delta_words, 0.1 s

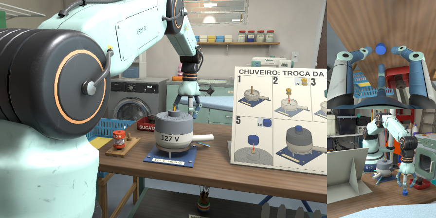R 106 227 901, 0 100 0, -84 0 -55, 51, tips 0 -33 147, 29 17 147, -29 17 146. Base. Camera 1079, 0 21 98, 100 -2 0

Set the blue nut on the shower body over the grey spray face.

R right 1 down 1 away 1 tipaway 0 open 1t500500500i501500500m500500500
